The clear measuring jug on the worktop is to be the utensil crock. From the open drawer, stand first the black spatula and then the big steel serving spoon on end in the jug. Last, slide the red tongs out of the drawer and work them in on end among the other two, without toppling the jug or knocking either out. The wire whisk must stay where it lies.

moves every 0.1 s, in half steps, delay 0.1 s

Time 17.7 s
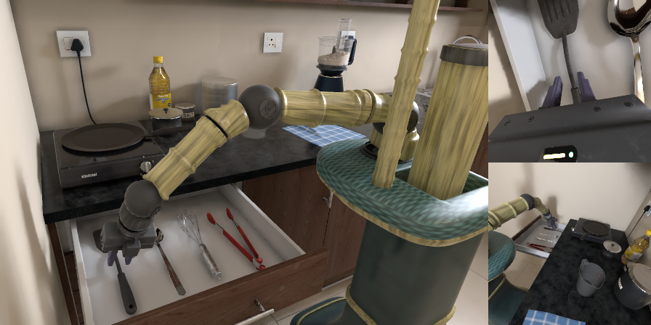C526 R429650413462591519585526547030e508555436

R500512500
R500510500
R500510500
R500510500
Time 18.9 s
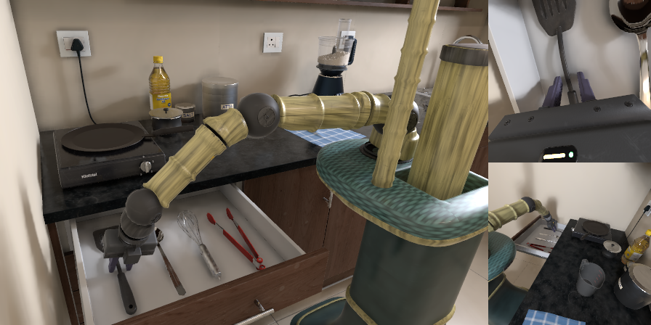C526 R429654413462591519585526547030e508559436

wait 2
R500502500500500500470
hold
R500502500
hold
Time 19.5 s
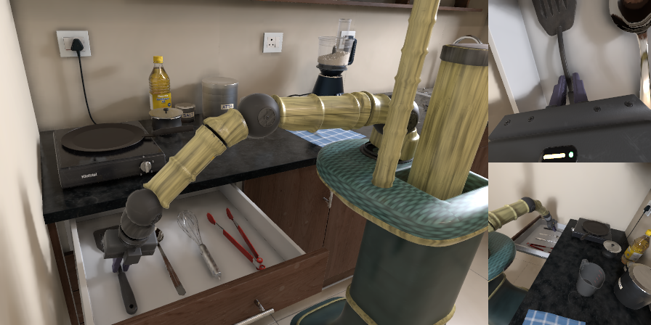C526 R429655413462591519585525547009e508559436

hold
R505488491
R511478478
R523468456
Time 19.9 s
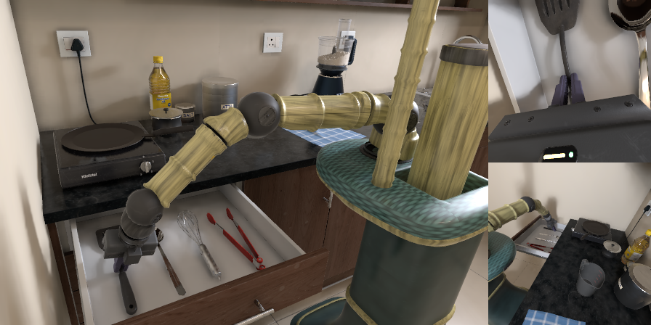C526 R429653412462591519585526546008e508558435

R534464440
R536450438
R529436449501498498500
R515416474504496498500
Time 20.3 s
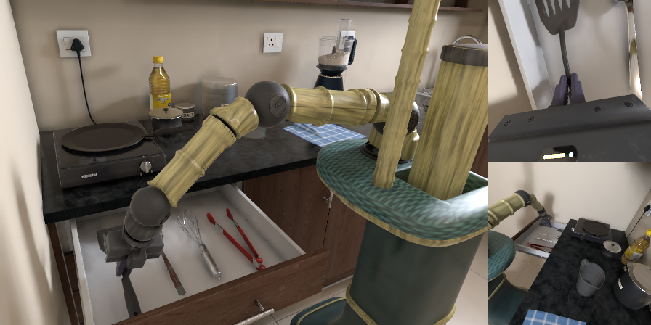C526 R436644400462591519584525547008e512550429

R505400494505496497500
R502392507508494494500
R505392515509490492500
R512398526512486489500e515436519
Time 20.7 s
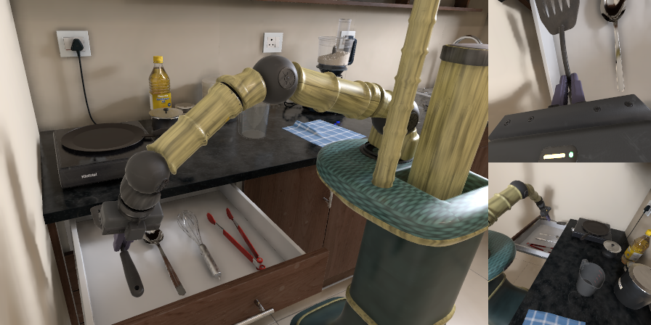C526 R438619399465591522582519553008e515534431

R518404537516482485500
R520418547520478483500
R522432551522476482500
R523438552520476480500
